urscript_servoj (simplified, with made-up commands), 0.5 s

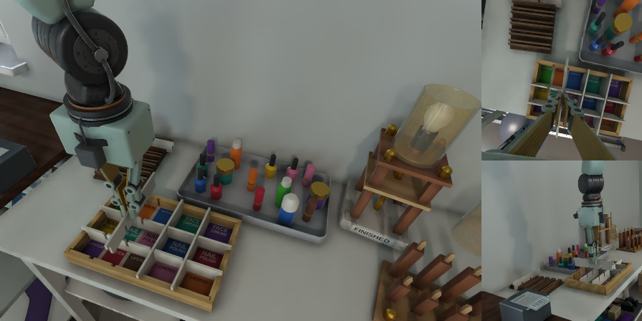R joints -10 36 126 3 18 -32, 626 115 116, 1 2 -100, 64 -77 -1, 4. Torso joints 76. Base. Camera 556 -288 589, 50 55 -67, 79 -61 9
servoj([-0.1829, 0.6209, 2.2039, 0.0498, 0.3065, -0.5582])
rq_move(250)
set_torso([0.076])
set_base([0.000, 0.000, 0.0000])

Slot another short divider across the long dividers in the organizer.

servoj([-0.1734, 0.6312, 2.2158, 0.0144, 0.2914, -0.4749])
rq_move(255)
set_base([0.000, 0.000, 0.0004])
